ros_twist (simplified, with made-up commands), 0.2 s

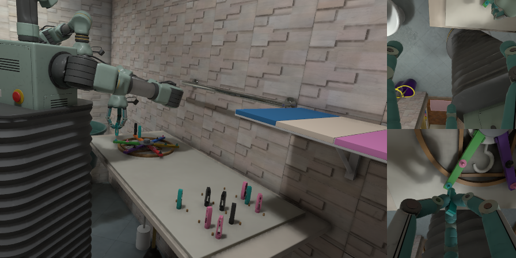R 363 -122 951, -3 -2 -100, -90 -44 3, 9, tips 0 -11 145, 9 5 146, -14 7 146. L 326 55 1166, 0 0 -100, 0 -100 0, 142, tips 0 82 147, 71 -41 147, -71 -41 147. Base. Camera -641 -867 1279, 91 33 -25, 36 -93 10

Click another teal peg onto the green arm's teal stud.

right_twist: {linear: {x: -0.001, y: 0.008, z: -0.019}, angular: {x: -0.01, y: 0.00, z: -0.02}}
right_gripper: {position: 0.000}
right_thumb: {thumb_x: 0.000, thumb_y: 0.000, thumb_z: 0.000}
right_index: {index_x: 0.000, index_y: 0.000, index_z: 0.000}
right_middle: {middle_x: 0.000, middle_y: 0.000, middle_z: 0.000}
left_twist: {linear: {x: -0.001, y: 0.002, z: 0.000}, angular: {x: 0.00, y: 0.00, z: 0.00}}
left_gripper: {position: 0.142}
left_thumb: {thumb_x: 0.000, thumb_y: 0.000, thumb_z: 0.000}
left_index: {index_x: 0.000, index_y: 0.000, index_z: 0.000}
left_middle: {middle_x: 0.000, middle_y: 0.000, middle_z: 0.000}
cmd_vel: {linear: {x: 0.000, y: 0.000}, angular: {z: 0.00}}
